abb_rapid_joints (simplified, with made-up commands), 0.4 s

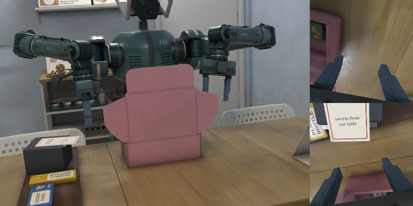R joints 114 52 -113 95 99 -79 -49, 514 -285 137, 14 1 -99, -99 2 -14, 67. L joints 100 44 -90 105 94 -81 60, 482 137 159, 19 -17 -97, 6 98 -16, 60. Torso joints 263. Base. Camera 1561 -309 398, -95 21 -21, 23 97 -6
T_ROB_R: MoveAbsJ [113.9,51.7,-113.2,94.7,99.4,-78.6,-48.8], v10, fine, tool0;
T_ROB_R: g_MoveTo 67.3;
T_ROB_L: MoveAbsJ [100.3,43.5,-89.9,105.1,93.9,-80.8,59.8], v10, fine, tool0;
T_ROB_L: g_MoveTo 60.1;
Set_torso [263.1];
Set_base [0.0,0.0,0.0];

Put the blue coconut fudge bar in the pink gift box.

T_ROB_R: MoveAbsJ [111.7,52.6,-113.2,79.8,99.0,-76.5,-64.0], v300, fine, tool0;
T_ROB_L: MoveAbsJ [100.3,43.5,-89.9,105.1,93.9,-80.9,59.8], v10, fine, tool0;
